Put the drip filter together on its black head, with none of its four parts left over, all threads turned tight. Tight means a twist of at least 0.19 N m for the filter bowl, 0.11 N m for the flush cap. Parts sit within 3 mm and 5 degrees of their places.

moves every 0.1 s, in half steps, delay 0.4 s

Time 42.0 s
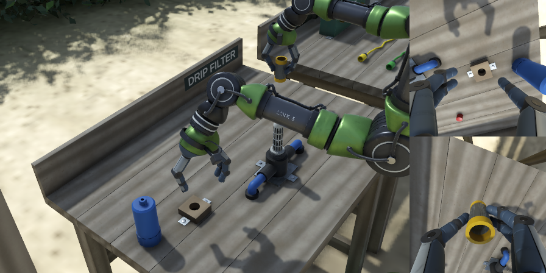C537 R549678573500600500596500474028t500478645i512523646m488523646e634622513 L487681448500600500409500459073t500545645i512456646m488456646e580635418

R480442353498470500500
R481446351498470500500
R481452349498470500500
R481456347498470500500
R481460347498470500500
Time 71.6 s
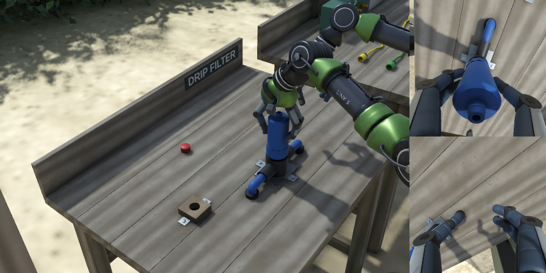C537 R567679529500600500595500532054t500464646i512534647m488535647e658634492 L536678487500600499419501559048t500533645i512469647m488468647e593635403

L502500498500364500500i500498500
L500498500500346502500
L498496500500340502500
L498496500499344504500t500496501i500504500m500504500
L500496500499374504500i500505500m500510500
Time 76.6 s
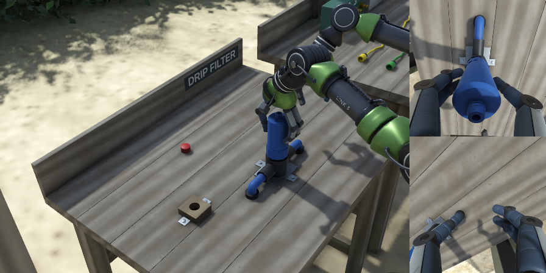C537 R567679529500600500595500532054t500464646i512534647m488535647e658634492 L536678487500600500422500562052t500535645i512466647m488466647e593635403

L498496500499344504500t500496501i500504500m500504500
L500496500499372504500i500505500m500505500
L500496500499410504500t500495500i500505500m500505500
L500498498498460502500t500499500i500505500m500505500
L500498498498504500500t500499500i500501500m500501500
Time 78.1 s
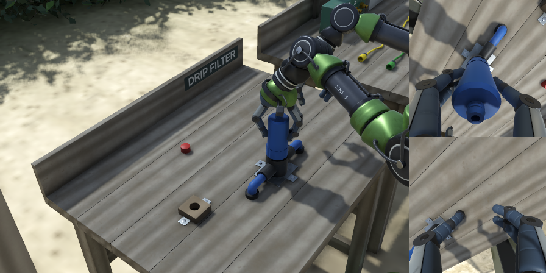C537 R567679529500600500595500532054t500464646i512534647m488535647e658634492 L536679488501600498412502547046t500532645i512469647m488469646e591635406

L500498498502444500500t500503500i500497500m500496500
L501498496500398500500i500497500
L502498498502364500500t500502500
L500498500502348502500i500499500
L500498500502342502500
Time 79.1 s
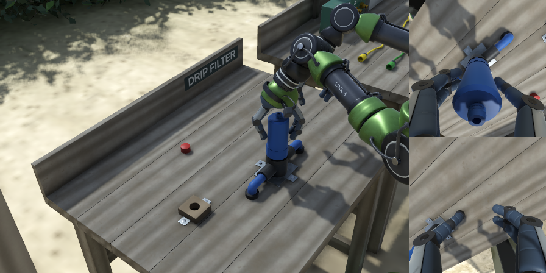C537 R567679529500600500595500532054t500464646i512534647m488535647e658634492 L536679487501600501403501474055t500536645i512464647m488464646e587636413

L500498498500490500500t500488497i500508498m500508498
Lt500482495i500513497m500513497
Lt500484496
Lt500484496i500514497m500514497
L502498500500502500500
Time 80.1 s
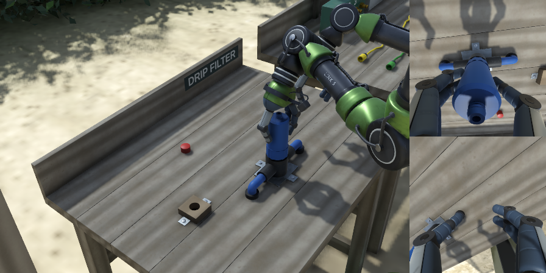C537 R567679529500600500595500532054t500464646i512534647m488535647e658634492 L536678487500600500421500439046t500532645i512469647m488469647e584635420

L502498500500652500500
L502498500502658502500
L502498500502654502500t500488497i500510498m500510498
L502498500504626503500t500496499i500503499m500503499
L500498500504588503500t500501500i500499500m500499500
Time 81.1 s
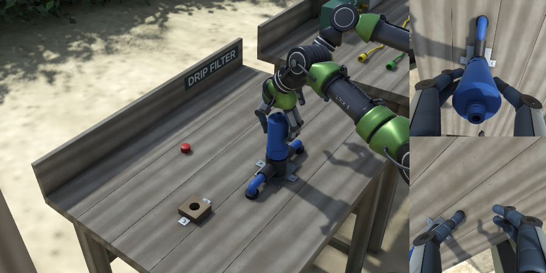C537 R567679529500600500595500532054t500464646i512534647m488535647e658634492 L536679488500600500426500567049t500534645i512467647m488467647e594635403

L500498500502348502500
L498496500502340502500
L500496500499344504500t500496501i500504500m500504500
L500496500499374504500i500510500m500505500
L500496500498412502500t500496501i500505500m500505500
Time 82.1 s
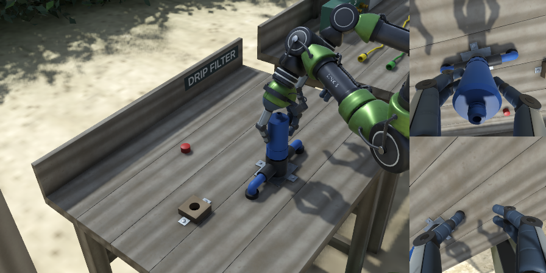C537 R567679529500600500595500532054t500464646i512534647m488535647e658634492 L536679487500600500418500442049t500534646i512468647m488468647e585635419

L502498500500652500500t500484496
L502498500502658500500t500483496i500515496m500513497
L502498500502654502500t500487497i500511498m500510498
L500498500504626503500t500496499i500504499m500503499
L500498500504588503500t500501500i500499500m500499500
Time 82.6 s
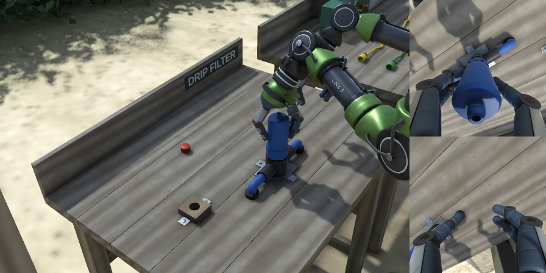C537 R567679529500600500595500532054t500464646i512534647m488535647e658634492 L536679487501600500400501498046t500532645i512469647m488470646e588635410

L500498500504540503500t500502500i500498500m500498500
L500498500502498500500t500503500i500497500m500497500
L500498498500444500500t500504500i500497500m500496500
L500500498500398500500t500503500i500497500
L500498498500364500500
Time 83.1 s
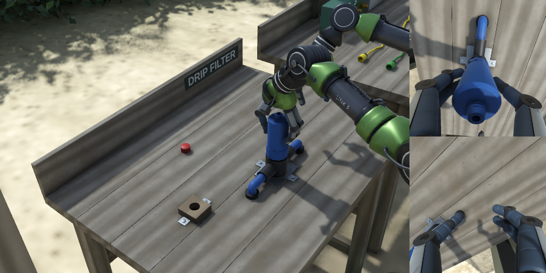C537 R567679529500600500595500532054t500464646i512534647m488535647e658634492 L536679488500600499426500567049t500534645i512467647m488468647e594635403

L500498500502348502500
L500496500502340502500
L500496500499344504500t500496501i500505500m500504500
L500496500499372504500t500495501i500510500m500505500
L500496498498410502500t500495500i500505500m500505500
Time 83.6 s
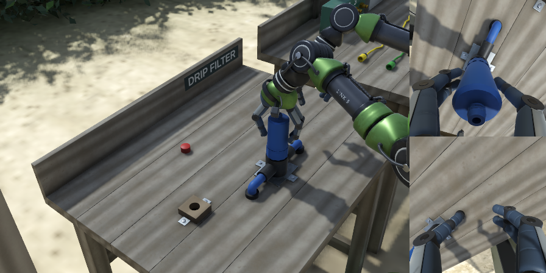C537 R567679529500600500595500532054t500464646i512534647m488535647e658634492 L536679487502600500401502515056t500537645i512464647m488464647e590635408

L500498498498448502500t500495500i500501500m500505500
Lt500497499i500503499m500502500
Lt500491498i500509498m500506499
Lt500485496i500514497m500511498
Lt500483495i500515496m500513497
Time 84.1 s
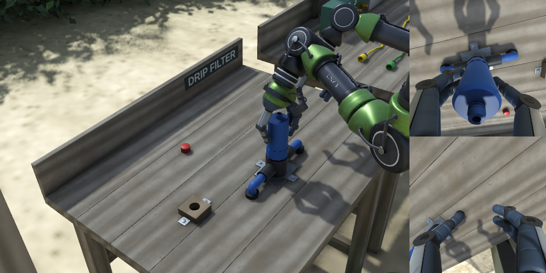C537 R567679529500600500595500532054t500464646i512534647m488535647e658634492 L536679487500600500419500441049t500533646i512468647m488468647e585635419

Li500516496m500513497
hold
hold
Lt500484496
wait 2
L500496500500512500500
L500496500500528500500
L500498500500568500500
L500498500502606500500
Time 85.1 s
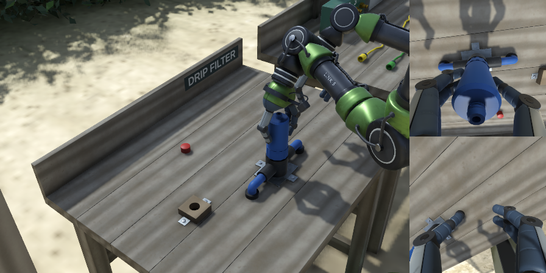C537 R567679529500600500595500532054t500464646i512534647m488535647e658634492 L536679487500600500422500438046t500531645i512469647m488469646e584635420

L500498500502638500500
L500498500502652500500
L502498500502658502500
L502498500502654502500t500488497i500512498m500510498
L500496500502626502500t500496499i500504499m500503499
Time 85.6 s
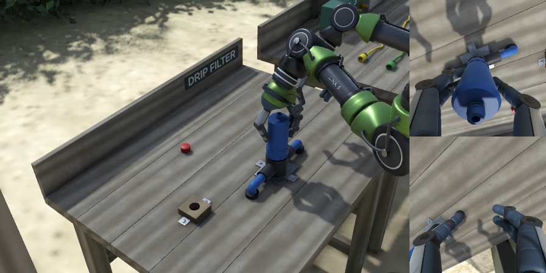C537 R567679529500600500595500532054t500464646i512534647m488535647e658634492 L536679487501600500402501478045t500531645i512469647m488469646e587636413

L500496500504588503500t500501500i500499500m500499500
L500496500504540503500t500502500i500498500m500498500
L500498500502496502500t500503500i500497500m500497500
L500500498500442500500t500504500i500497500m500497500
L501500496500396500500t500503500
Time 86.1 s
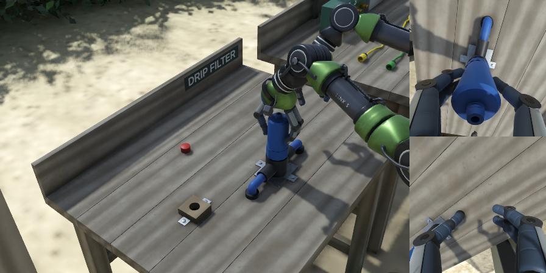C537 R567679529500600500595500532054t500464646i512534647m488535647e658634492 L536679488500600499425501566049t500533645i512467647m488467647e593635404

L500500498500364500500t500502500
L500498500500348502500
L500496500500342502500t500501501
L500496500499344504500t500496501i500504500m500504500
L500496500499372504500i500510500m500510500
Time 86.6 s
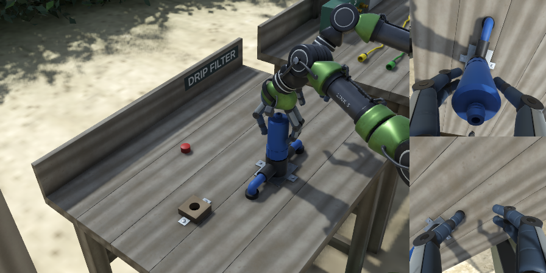C537 R567679529500600500595500532054t500464646i512534647m488535647e658634492 L536679487501600500403501525055t500536645i512464647m488464647e591635406

L500496498500410502500t500495500i500505500m500505500
L500498498500460502500t500495500i500501500m500501500
L500498498500504500500t500496499i500503499m500503499
L500498498500558500500t500490497i500509498m500508498
L502498500500604500500t500484496i500515497m500514497
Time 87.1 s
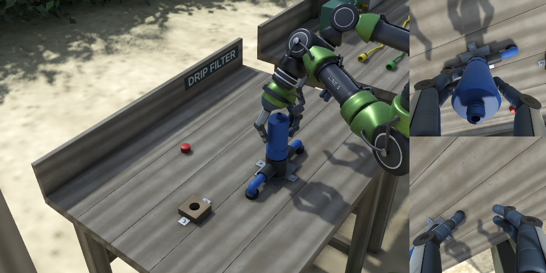C537 R567679529500600500595500532054t500464646i512534647m488535647e658634492 L536679487500600500417500444049t500533646i512467647m488468647e585635418

L502498500500636500500t500484495i500515496m500514497
L502498500500652500500t500484496i500515497m500514497
L502498498500658502500
L502498500502654502500t500488497i500511498m500510498
L500498500504626503500t500496499i500504499m500503499
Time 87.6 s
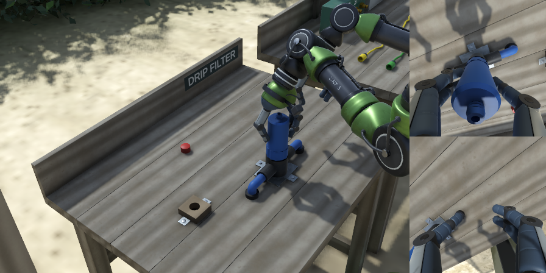C537 R567679529500600500595500532054t500464646i512534647m488535647e658634492 L535679487501600500402501478046t500531645i512468647m488469646e587636413

L500498500504588503500t500501500i500499500m500499500
L498496500504540503500t500502500i500498500m500498500
L498498498502496500500t500503500i500497500m500497500
L500498498500444500500t500504500i500497500m500497500
L501500496500398500500t500503500i500497500m500497500
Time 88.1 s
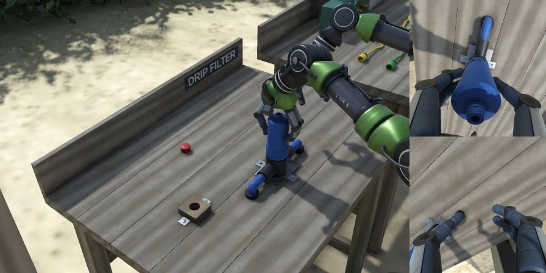C537 R567679529500600500595500532054t500464646i512534647m488535647e658634492 L536679488500600499422501563048t500532645i512467647m488468646e593635403

L502498498500364500500t500502500i500498500m500498500
L500498500502348502500i500499500
L500496500502340502500t500501500
L500496500499344504500t500496500i500504500m500504500
L500496500499372504500i500511500m500510500
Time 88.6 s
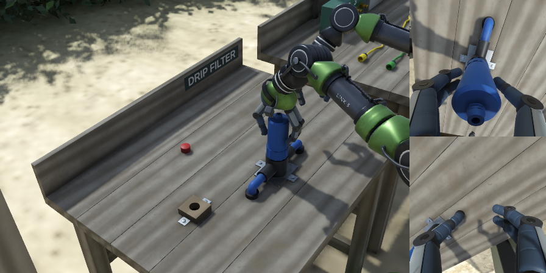C537 R567679529500600500595500532054t500464646i512534647m488535647e658634492 L536679487501600499406501535056t500536645i512463647m488464646e591635406

L500496500498410502500t500495500m500510500
L500498498498448502500t500496501i500501500m500505500
Lt500498500i500503499m500502499
L498498498500490500500t500491498i500508498m500506498
Lt500485496i500513497m500512497
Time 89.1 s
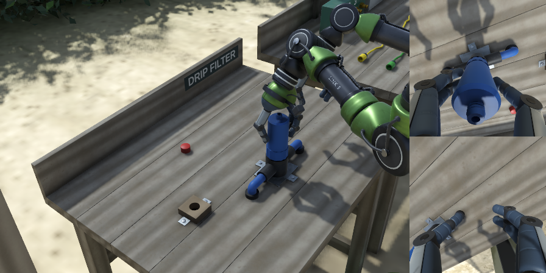C537 R567679529500600500595500532054t500464646i512534647m488535647e658634492 L536679487500600500415500447048t500533645i512468647m488468647e585635418

L500498500t500484496i500515497m500514497
Li500516496m500515497
L500498500500502500500t500482495i500518496m500517496
L500498500500512500500t500478493i500521494m500520495
L500498500500530500500
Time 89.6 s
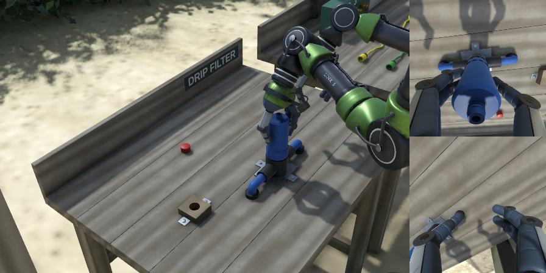C537 R567679529500600500595500532054t500464646i512534647m488535647e658634492 L535679487500600500422500438046t500531645i512468647m488468646e584635420

L500498500500568500500
L500498500500608500500t500478493
L502498500500638500500
L500498500502646500500t500483495i500516496m500515496
L500498500502622502500t500494499i500506499m500505499
L500498500502586502500t500501500i500499500m500499500
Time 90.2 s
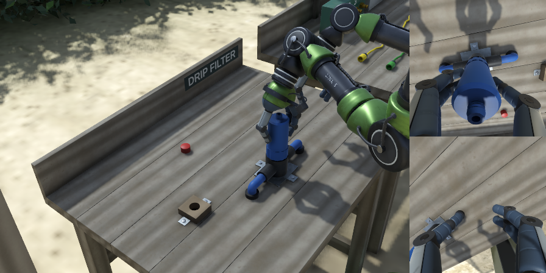C537 R567679529500600500595500532054t500464646i512534647m488535647e658634492 L535679487501600500408500460045t500531645i512469647m488469646e586636416

L500498500502540502500t500502500i500498500m500498500
L500498498502498500500t500503500i500497500m500497500
L500498498502444500500t500504500i500497500m500497500
L502498498500398500500
L502498498500364500500
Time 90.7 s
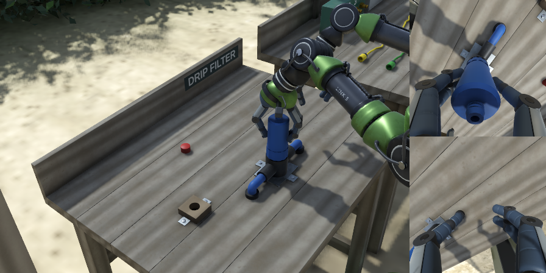C537 R567679529500600500595500532054t500464646i512534647m488535647e658634492 L535679488500600499404500529048t500532645i512467647m488467647e591635406

L502498498500352502500t500496501i500505500m500504500
L500498498500376502500i500508500m500505500
L500498498498412502500i500505500m500505500
L500498498498460502500t500501500i500501500m500505500
L500498498498498500500t500495499i500505499m500503500
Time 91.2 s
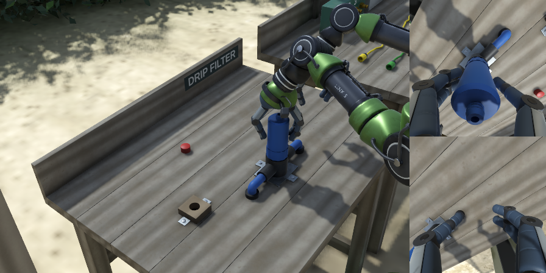C537 R567679529500600500595500532054t500464646i512534647m488535647e658634492 L535679487501600500401501484055t500536645i512464647m488464647e587636414

L500498498500534500500t500485496i500512497m500509498
L500498498500558500500t500477493i500519495m500516496
L500498498500572500500t500476492i500521495m500518495
L502498500500576502500t500476492i500521494m500519495
L502498500500572502500
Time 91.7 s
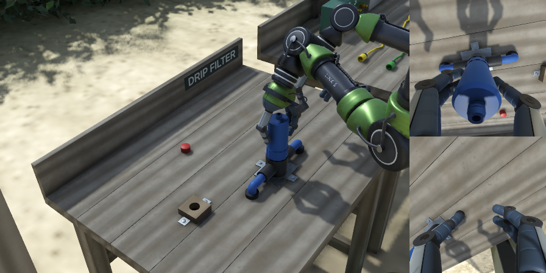C537 R567679529500600500595500532054t500464646i512534647m488535647e658634492 L535679487500600500416500446047t500532645i512468647m488468647e585635419

L502498498502564502500
L500498498502558500500t500477493
L500496498502554500500
L500496498500552500500
L500496498500550502500
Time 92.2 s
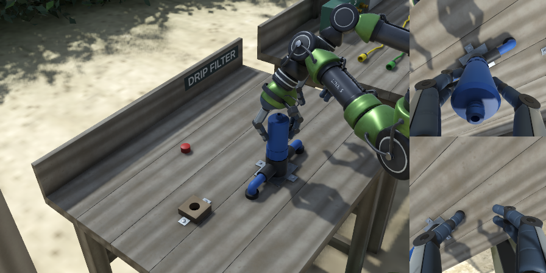C537 R567679529500600500595500532054t500464646i512534647m488535647e658634492 L535679488500600500401500489045t500530645i512468646m488469646e588635412

L500498498500550502500
L500498498502550502500
L500496498502552500500
L500496498502552500500
L500496498500552500500
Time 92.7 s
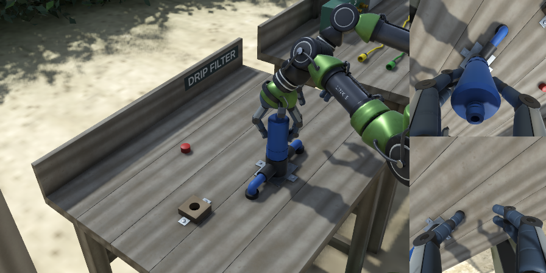C537 R567679529500600500595500532054t500464646i512534647m488535647e658634492 L535679488500600500402500520045t500530645i512468647m488469646e590635407

L500496498500552502500
L500496498500552502500
L500496498502548500500
L500496498502536500500
hold
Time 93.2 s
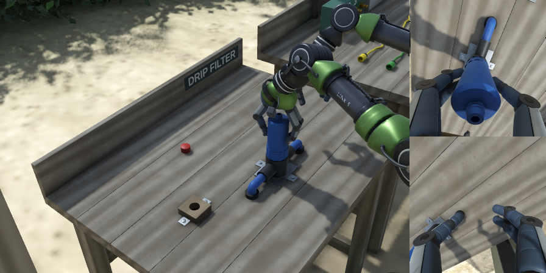C537 R567679529500600500595500532054t500464646i512534647m488535647e658634492 L536679488500600500414500551045t500530645i512468646m488469646e593635404

hold
hold
hold
hold
L500498498
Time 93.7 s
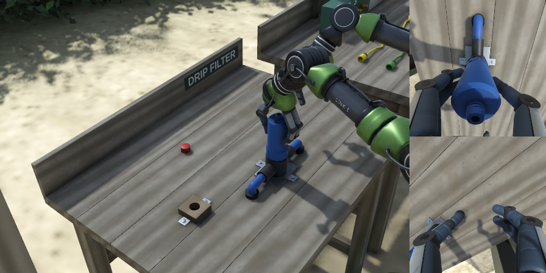C537 R567679529500600500595500532054t500464646i512534647m488535647e658634492 L536679488500600500429500571045t500530645i512468646m488469646e594634403

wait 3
Lt500480494i500518496m500516496
L498496498500498500500t500492498i500508499m500507499
Lt500501500i500499500m500499500
L498496498500494500500t500502500i500498500m500498500
L498498498500484500500t500503500i500497500m500497500
L500498498500468500500t500504500i500497500m500497500
L502500498500432500500t500503500
L502500498500396500500i500499500
L502498498500366500500t500502500
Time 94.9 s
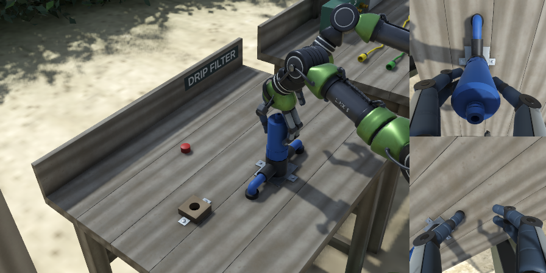C537 R567679529500600500595500532054t500464646i512534647m488535647e658634492 L535679488500600500429500570050t500532645i512466647m488466647e594634403

L500496500500350502500
L500496500500344502500
L500496500499348504500t500496501i500504500m500504500
L500496500499376504500i500510500m500510500
L500498498498410502500t500496501i500505500m500505500
